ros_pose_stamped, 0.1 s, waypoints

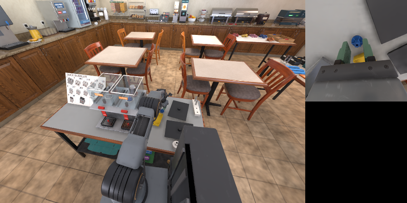R -57 -636 795, -12 -17 -98, -83 56 0, 34. Base. Head -83 43. Camera -50 84 1529, 9 -73 -68, -99 -12 0
pose: {position: {x: -0.0572, y: -0.6358, z: 0.7954}, orientation: {x: 0.464, y: -0.880, z: 0.049, w: 0.092}}
gripper: {position: 0.0339}
base: {forward: 0.0000, left: 0.0000, turn_left: 0.000}
head: {pan: -1.451, tilt: 0.750}

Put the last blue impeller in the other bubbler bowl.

pose: {position: {x: -0.0573, y: -0.6349, z: 0.7798}, orientation: {x: 0.464, y: -0.880, z: 0.049, w: 0.091}}
base: {forward: -0.0005, left: 0.0000, turn_left: 0.001}
head: {pan: -1.447, tilt: 0.750}
